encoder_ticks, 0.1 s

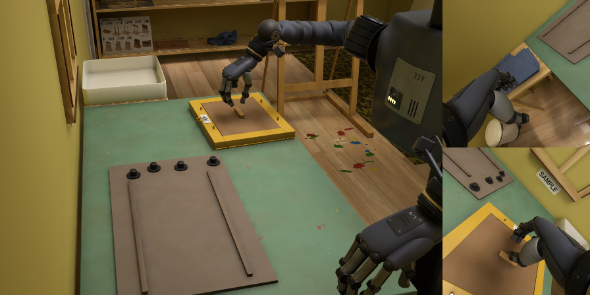R joints 115 125 -111 130 75 -61 7, 332 -469 86, 2 0 -100, 100 3 2, 24, tips 15 27 124, 24 66 125, 7 66 126, -10 40 63, -21 39 57. L joints 68 90 -57 118 82 -64 21, 470 390 173, 1 0 -100, -98 17 -1, 72, tips 15 -3 125, 21 -90 125, 4 -91 125, -12 -91 122, -28 -93 108. Torso joints 573. Camera 865 808 688, -31 -82 -48, -93 35 0
3352,3466,787,3532,2900,1357,2126,24,15,27,124,24,66,125,7,66,126,-10,40,63,-21,39,57,2818,3067,1395,3394,2983,1322,2288,72,15,-3,125,21,-90,125,4,-91,125,-12,-91,122,-28,-93,108,573

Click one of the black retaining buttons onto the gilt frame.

3350,3402,773,3522,2951,1377,2066,23,15,28,124,24,66,125,7,66,125,-10,39,64,-21,39,59,2818,3067,1395,3394,2983,1322,2288,72,15,-4,125,21,-90,125,4,-90,125,-12,-91,122,-28,-93,108,573
